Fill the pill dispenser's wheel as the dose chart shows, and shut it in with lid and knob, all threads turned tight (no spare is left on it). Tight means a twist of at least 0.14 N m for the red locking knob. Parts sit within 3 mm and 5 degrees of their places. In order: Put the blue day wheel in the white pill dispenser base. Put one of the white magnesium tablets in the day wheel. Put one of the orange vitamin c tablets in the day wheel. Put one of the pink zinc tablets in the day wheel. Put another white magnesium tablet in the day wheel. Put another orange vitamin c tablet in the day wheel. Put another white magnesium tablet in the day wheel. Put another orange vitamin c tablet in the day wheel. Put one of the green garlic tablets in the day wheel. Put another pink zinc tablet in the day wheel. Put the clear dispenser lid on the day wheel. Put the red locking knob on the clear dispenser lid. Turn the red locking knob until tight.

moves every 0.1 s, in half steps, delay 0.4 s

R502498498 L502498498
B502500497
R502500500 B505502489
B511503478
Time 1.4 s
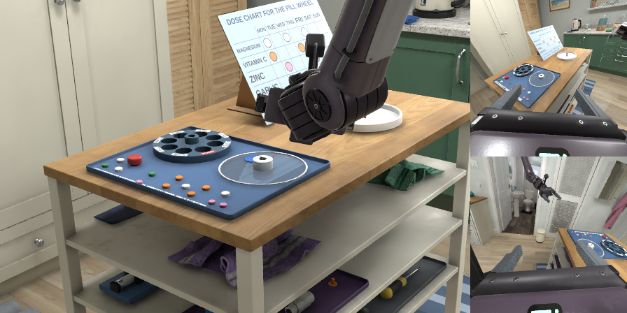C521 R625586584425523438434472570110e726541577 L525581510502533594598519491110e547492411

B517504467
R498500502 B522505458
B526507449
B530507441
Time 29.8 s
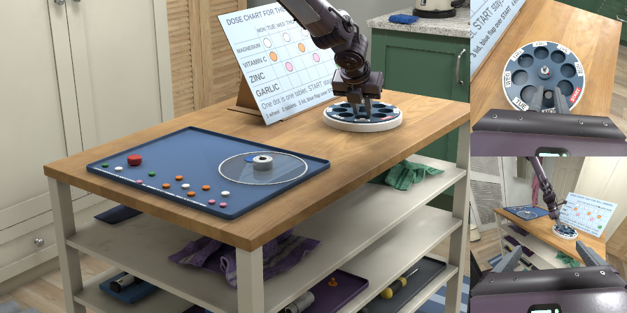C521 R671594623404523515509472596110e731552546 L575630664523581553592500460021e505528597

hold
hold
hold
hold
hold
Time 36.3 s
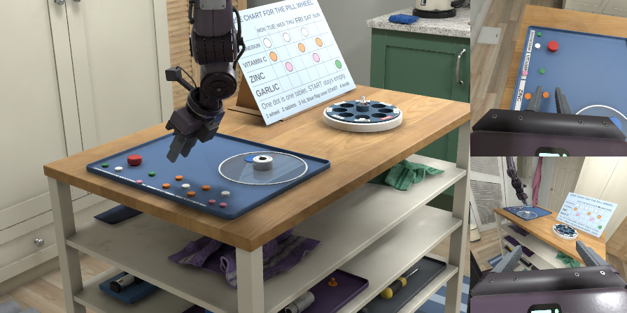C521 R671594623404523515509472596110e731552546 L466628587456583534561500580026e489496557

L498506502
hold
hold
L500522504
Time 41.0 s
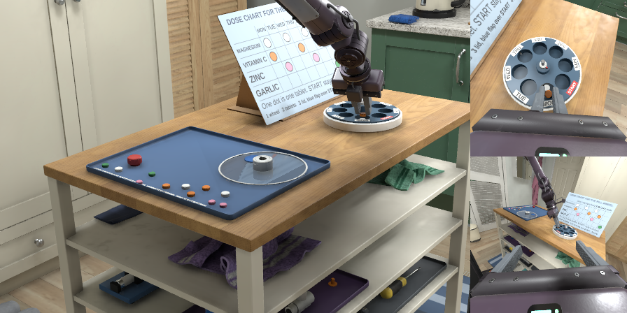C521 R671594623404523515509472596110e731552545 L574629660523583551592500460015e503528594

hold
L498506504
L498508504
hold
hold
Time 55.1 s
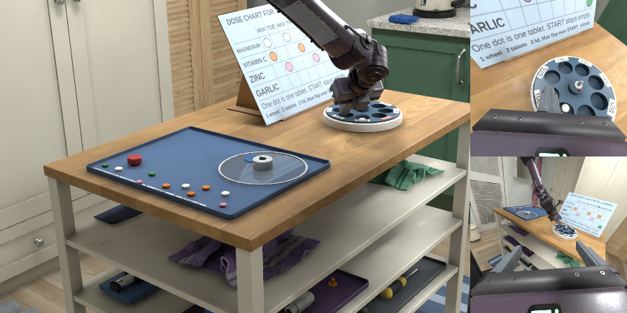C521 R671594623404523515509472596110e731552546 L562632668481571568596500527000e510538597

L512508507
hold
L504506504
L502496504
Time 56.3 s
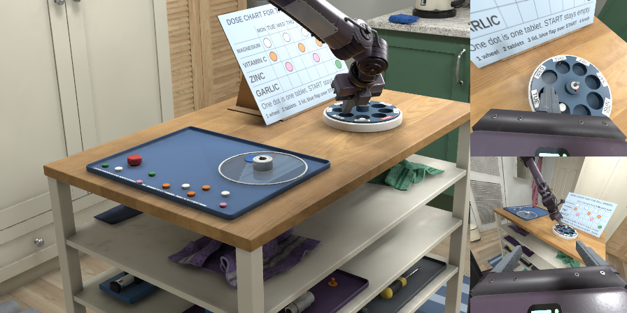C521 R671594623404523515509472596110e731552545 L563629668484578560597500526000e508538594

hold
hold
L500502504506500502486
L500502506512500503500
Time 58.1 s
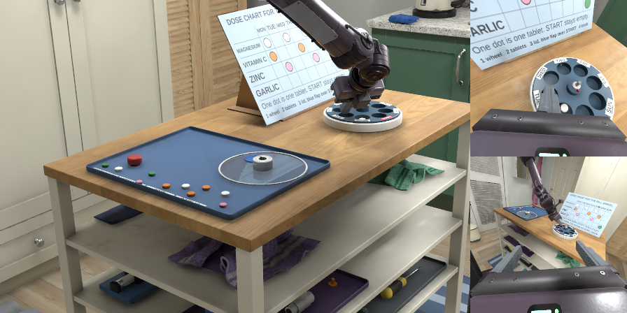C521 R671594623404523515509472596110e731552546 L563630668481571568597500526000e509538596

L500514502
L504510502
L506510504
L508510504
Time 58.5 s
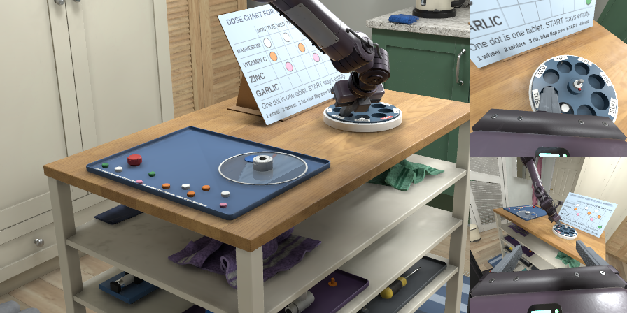C521 R671594623404523515509472596110e731552546 L563633668481570568596500526000e511539597

hold
L502508502
L500498502
L500488502496500498500
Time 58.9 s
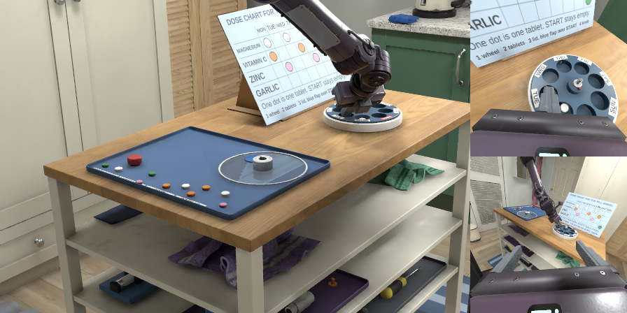C521 R671594623404523515509472596110e731552546 L564633668481570569596500526000e512540597

L498486504486500495500
L494492502478500493526
L494498502484500495500
L496502502494500498500
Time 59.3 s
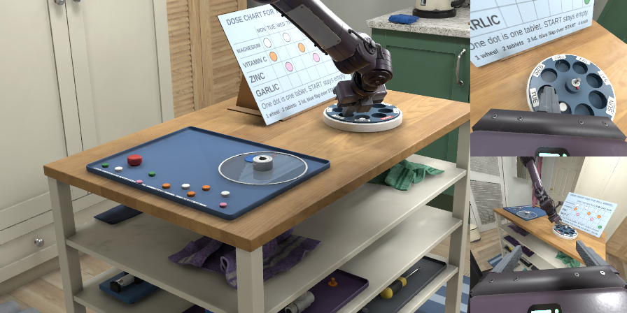C521 R671595623404523515509472596110e731552546 L565632668481571568597501526000e511539597

hold
hold
hold
hold
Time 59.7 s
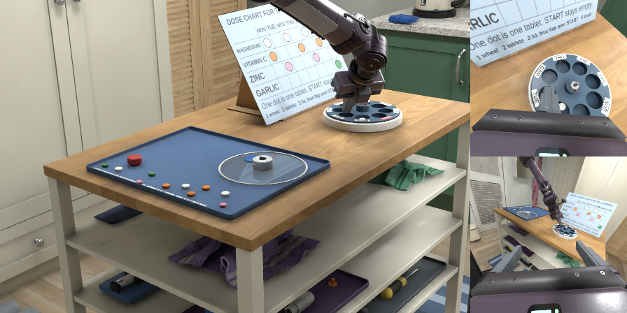C521 R671594623404523515509472596110e731552546 L564630668484579560597500526000e509539594

hold
hold
hold
L492490494498496500500
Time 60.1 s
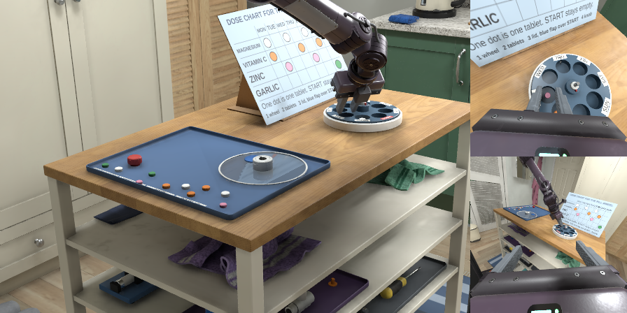C521 R671594623404523515509472596110e731552546 L564629668484579560596500526026e509539594

L481476481498492498500
L464476454496488496500
L444484427494482496500
L432494409494478496500
L423500400496476496500
L421504396496476496500
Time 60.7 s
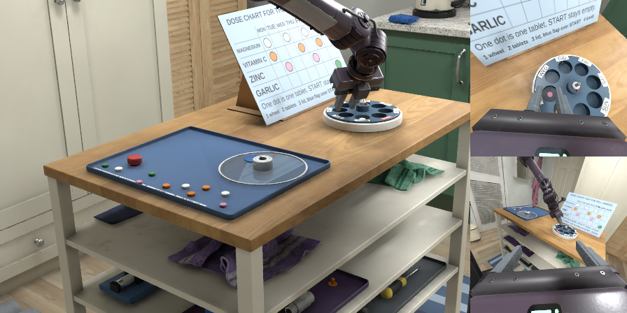C521 R671595624404523515509472596110e731552546 L561626664482579558595500530026e505536590

L423506398494476496500
L423506398494476496500
L423504400496476498500
L423504402498476498500
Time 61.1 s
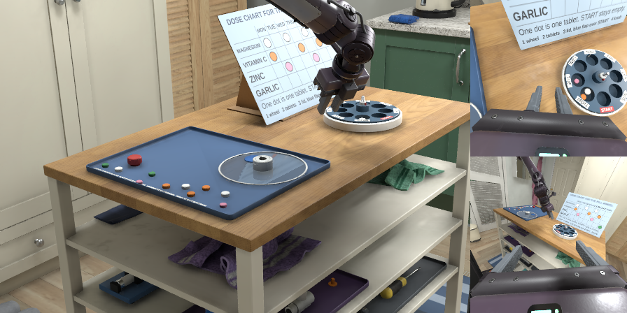C521 R671594623404523515509472596110e731552546 L548623646476582552590498544026e497528581

L423504402498478500500
L421504402498478500500
L419504404498476500500
L421504404498476500500
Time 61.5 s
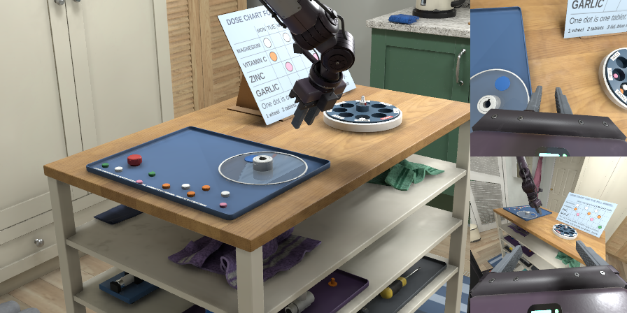C521 R671594623404523515509472596110e731552546 L530624619468584543579498562026e490511568

L421504402498476500500
L421506402500476502500
L425510404500478502500
L436514419500480502500
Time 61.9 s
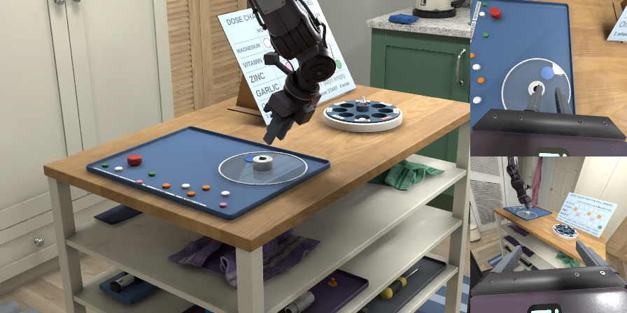C521 R671594623404523515509472596110e731552546 L513624596461585536566499575026e489500564

L449518438500482502500
L466522462500488502500
L481522481500492500500
L492520494
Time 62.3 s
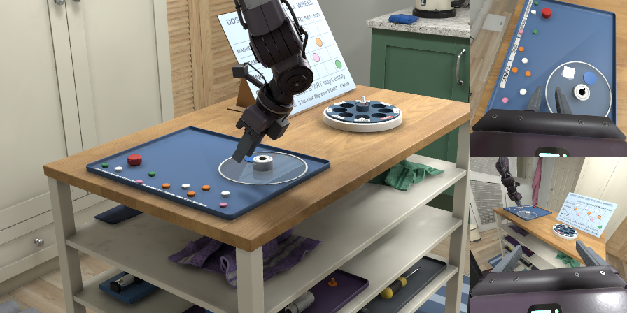C521 R671594623404523515509472596110e731552546 L498624575455585529553500585026e489497563

L496514502
L498510504498500500500
L496508504
L496508506
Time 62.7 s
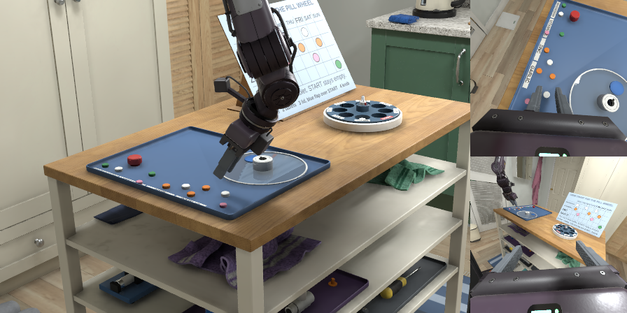C521 R671594623404523515509472596110e731552546 L490628564451584524544499590026e489500563

hold
hold
hold
L498520508
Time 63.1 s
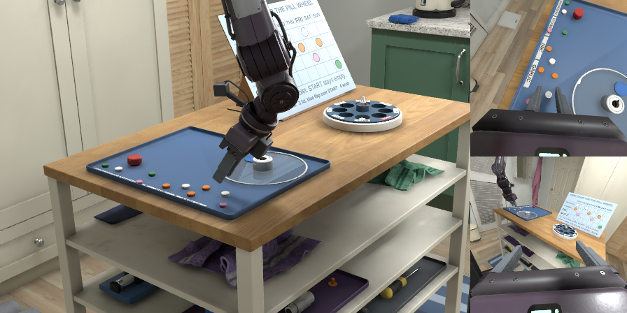C521 R671594623404523515509472596110e731552546 L490629564451584523544500590026e489501563

L498536508
L498542508
L498536506
L498522506
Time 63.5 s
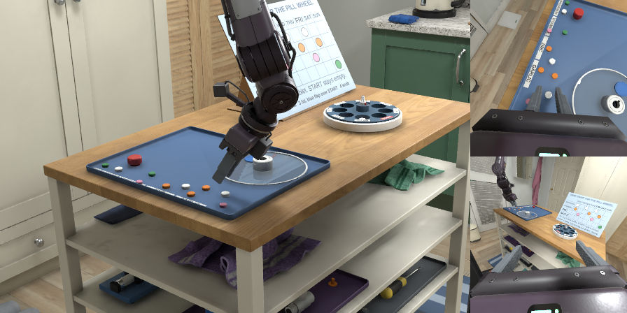C521 R671594623404523515509472596110e731552546 L490630564451584523544500590026e489502563

L498510504
hold
L498506504500500498487
hold
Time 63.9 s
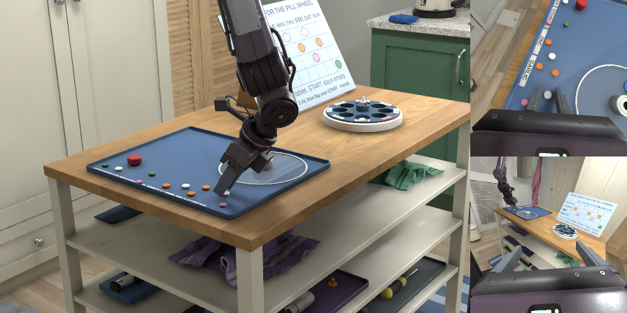C521 R671594623404523515509472596110e731552546 L490636565451584523544500590026e489508563

hold
hold
hold
hold
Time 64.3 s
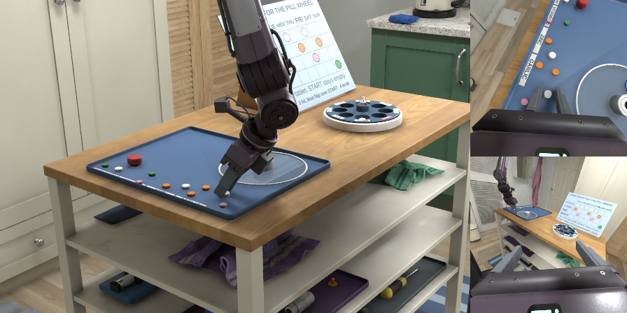C521 R671594623404523515509472596110e731552546 L491637565452584523543500590026e489508563

hold
L496504504500500500496
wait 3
L500488508500504500505
L505468516498510498500
L518454537496520494500
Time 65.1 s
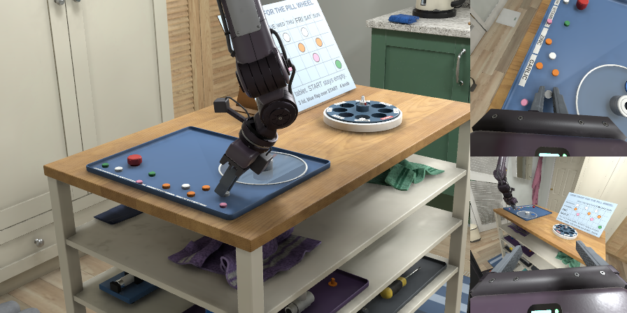C521 R671594623404523515509472596110e731552546 L490636565451584523543500590016e489508563

L535452566494528492500
L551466592492534492500e504456490
L563486609492538492500
L568498615494538492500
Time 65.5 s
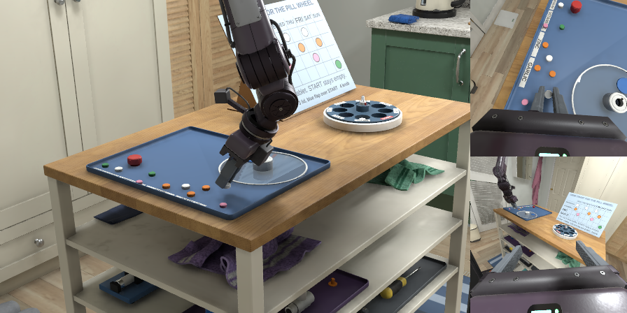C521 R671594623404523515509472596110e731552546 L493630568455585526550501586016e489501563

L566504615496536492500
L568506615496536494500
L568504615498538496500
L568504615500538496500
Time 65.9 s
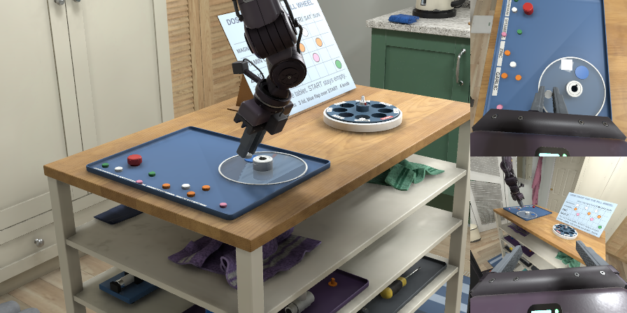C521 R671594623404523515509472596110e731552546 L506624589467589531572502570016e489494562

L568504615500538496500
L568502615500536496500
L568502613502536496500
L568504613504536498500
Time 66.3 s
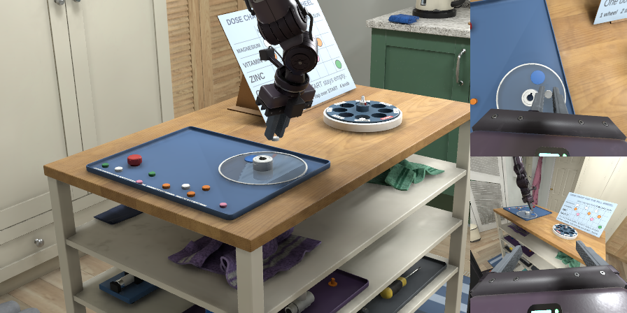C521 R671594623404523515509472596110e731552546 L521624614480590537588501547016e489502565

L568504613506538500500
L566502613508538500500e522546549
L566502613508536500500
L565504611508534500500
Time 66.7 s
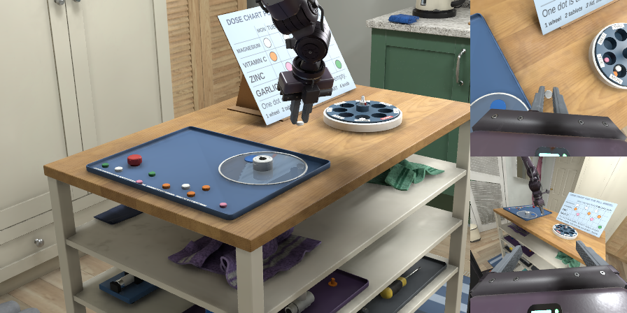C521 R671594623404523515509472596110e731552546 L537624638493590542598498520016e491515573

L563508603508534500500
L552512588510530500500
L539518568510524500500
L524520545506518500500
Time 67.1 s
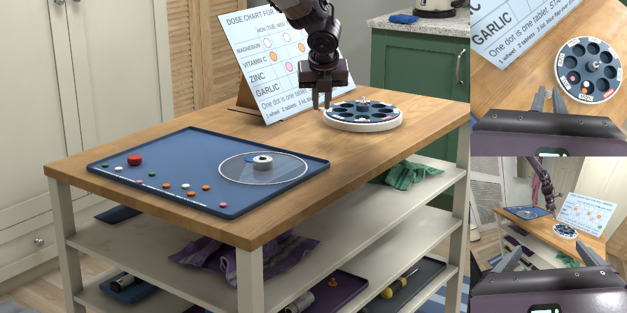C521 R671594623404523515509472596110e731552546 L550624660504588547600498495016e496524582

L513520525504512500500
L502518510
L500514504502502500500
hold
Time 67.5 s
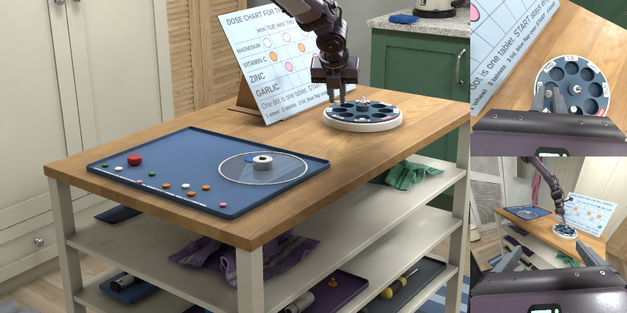C521 R671595623404523515509472596110e731552545 L562627678515585551596499473016e505533594

L498508504
hold
hold
hold
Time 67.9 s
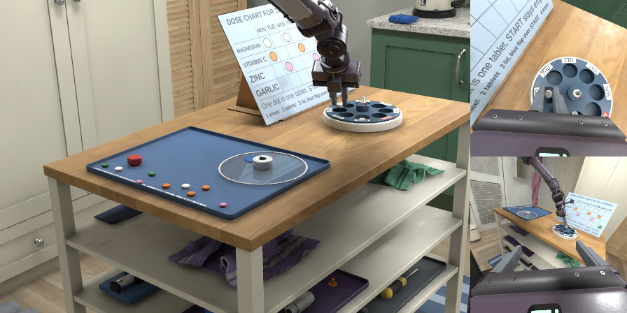C521 R671594623404523515509472596110e731552545 L562629679516584552595500470016e506534594

L498512500
L498520498
hold
hold
hold
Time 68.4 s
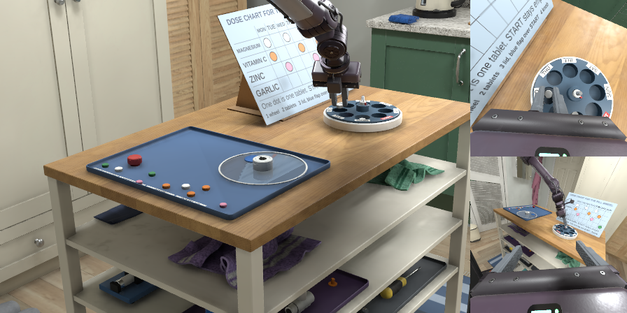C521 R671594623404523515509472596110e731552545 L562629679516584552596500470016e506535594

L498506504500500500510
L498506504500500500505
hold
hold
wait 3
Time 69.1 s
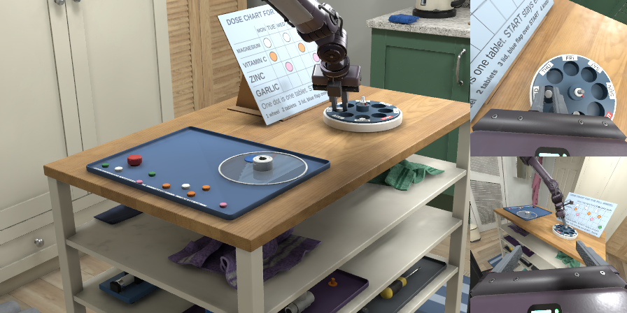C521 R671594623404523515509472596110e731552545 L562631678516584552596500470016e507536594

hold
L498504502498500500507
hold
hold
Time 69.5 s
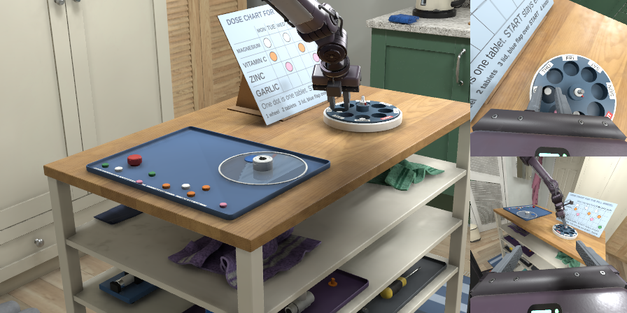C521 R671594623404523515509472596110e731552545 L562631678516584552596500470021e507536594

hold
hold
hold
L500502506510500498484
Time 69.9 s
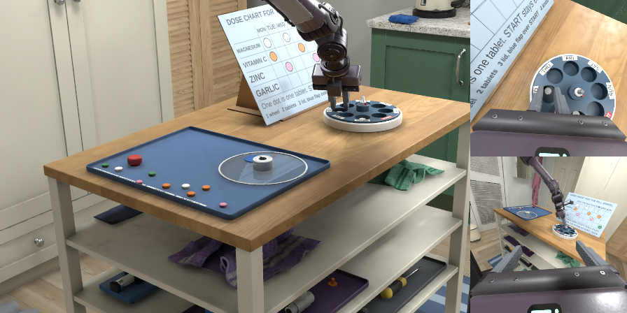C521 R671594623404523515509472596110e731552545 L562631678516584552596500470028e507535594

L500498510522500493500
L500500508528500491500
L500502508528500493500
L500504506518500495500
L498504506
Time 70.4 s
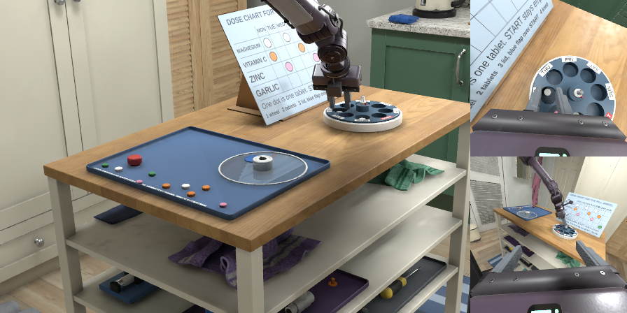C521 R671595623404523515509472596110e731552545 L563630679518580558596500470028e505536592

hold
L498504504500502500488
hold
L498506502
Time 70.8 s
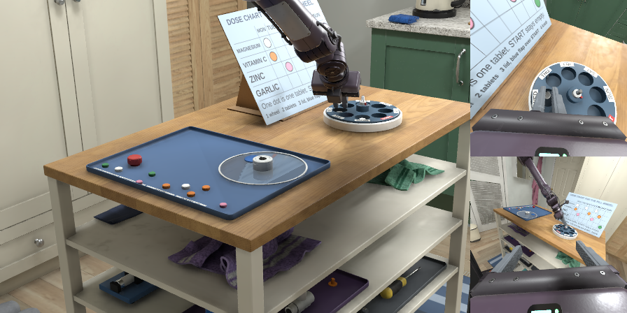C521 R671594623404523515509472596110e731552545 L563630679521570568596500471012e505537590

L498512502
L498518504
L498520504
L498520502
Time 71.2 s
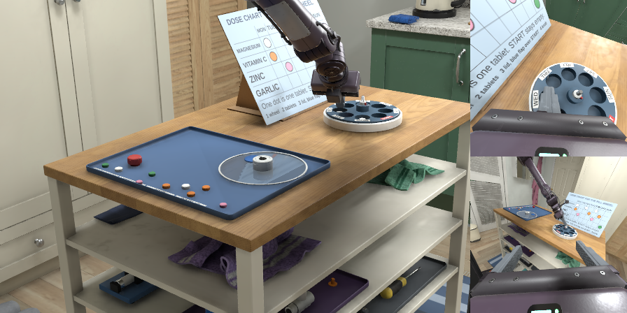C521 R671594623404523515509472596110e731552545 L563630680521570568595500470000e505537589

L498514498
L498510494
L498510492
L496510492
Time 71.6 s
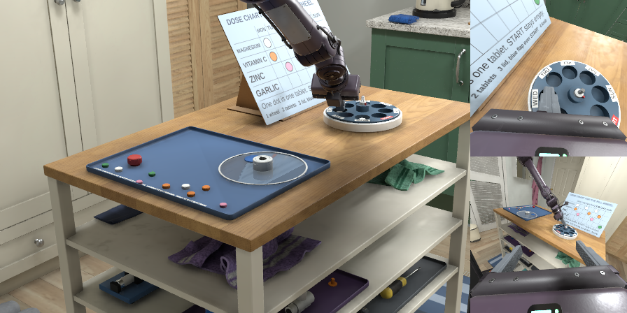C521 R671595623404523515509472596110e731552545 L563632680521570568595500470000e506538590

L496510494
L498508498
L498498502
L498484506496500500500
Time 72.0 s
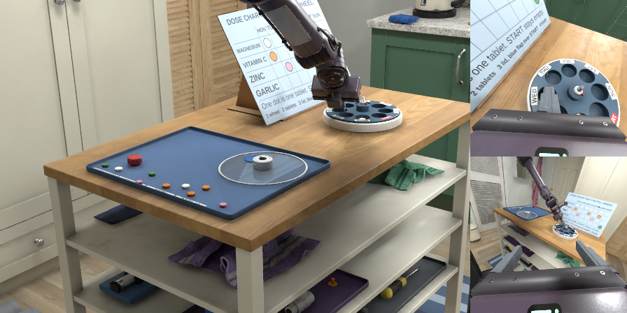C521 R671594623404523515509472596110e731552546 L563632678521570568595500470000e505538589

L496488506486500505500
L496496508478500507529
L496500508484500505500
hold
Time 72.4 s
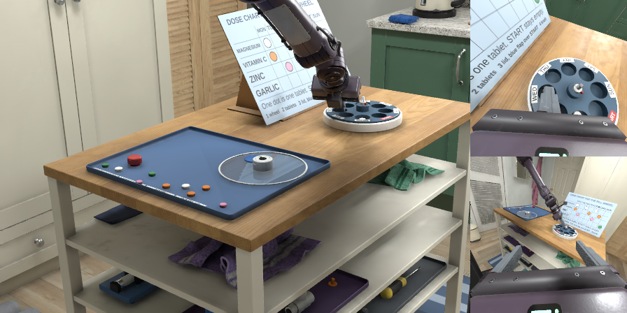C521 R671594623404523515509472596110e731552546 L563631678521571567595500470000e504537589

L498504502498500500500
hold
hold
hold
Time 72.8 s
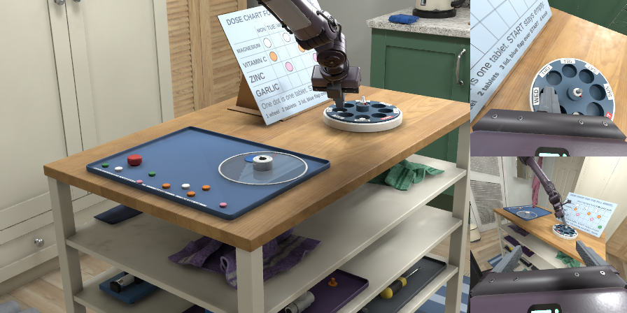C521 R671595623404523515509472596110e731552545 L562630678518578559595500470000e505535591

hold
hold
hold
L500504506506500498483
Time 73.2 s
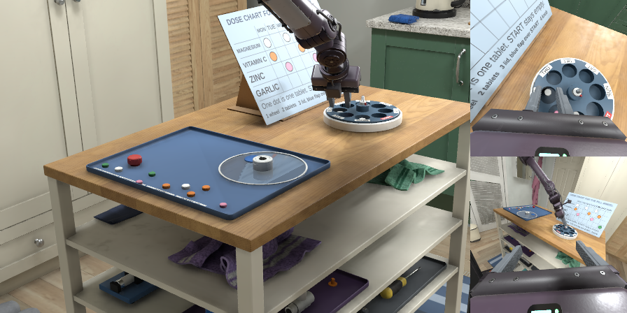C521 R671594623404523515509472596110e731552545 L562629678518579559595500470029e505535591

L500502508512500495500
L500506508514500495500
L498508508514500495500
L498508506
L498506504504500498500
hold
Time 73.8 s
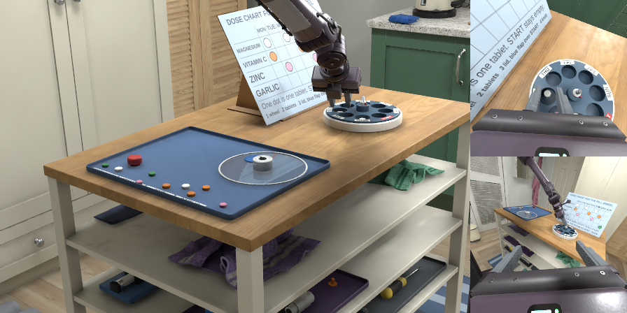C521 R671594623404523515509472596110e731552545 L563629679520575563595500470026e505536590

L498506504500500500488
hold
hold
hold
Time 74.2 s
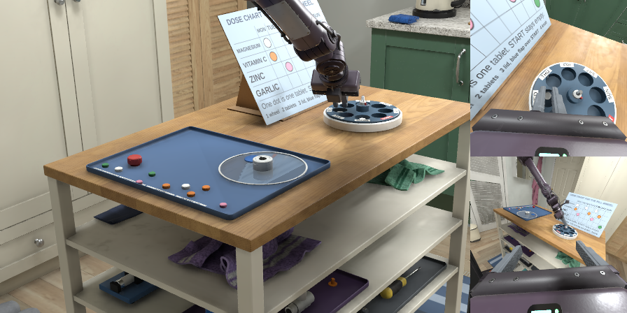C521 R671594623404523515509472596110e731552545 L563630680521571567595500470012e505537589

L498506502
L498512502
L498520502
L498522504
L498520502
